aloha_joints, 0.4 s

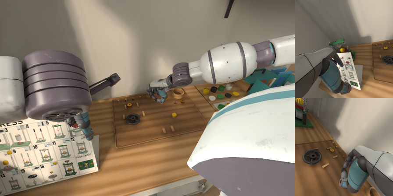R joints 87 105 -88 126 46 -36 57, 497 -557 109, 3 0 -100, 98 -17 3, 6, tips 24 38 134, 28 74 136, 9 55 80. L joints 134 15 -98 130 67 -92 116, 500 -132 296, 0 0 -100, -100 1 0, 46, tips 21 -12 153, 21 -103 155, 8 -54 93. Torso joints 453. Base. Head -52 42. Camera 181 -66 637, 46 -59 -66, -79 -62 0
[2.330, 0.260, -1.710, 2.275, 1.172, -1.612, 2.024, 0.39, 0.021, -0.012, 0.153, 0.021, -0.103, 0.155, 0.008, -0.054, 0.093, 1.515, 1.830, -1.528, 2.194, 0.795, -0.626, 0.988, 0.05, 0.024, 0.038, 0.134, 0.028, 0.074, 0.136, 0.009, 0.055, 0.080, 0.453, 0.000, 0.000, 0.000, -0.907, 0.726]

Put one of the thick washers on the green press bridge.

[2.329, 0.261, -1.711, 2.276, 1.170, -1.610, 2.024, 0.39, 0.022, -0.012, 0.153, 0.021, -0.103, 0.155, 0.008, -0.054, 0.092, 1.598, 1.653, -1.401, 2.233, 0.874, -0.894, 1.039, 0.00, 0.025, 0.047, 0.130, 0.029, 0.065, 0.132, 0.009, 0.055, 0.079, 0.453, 0.000, 0.000, 0.000, -0.907, 0.726]
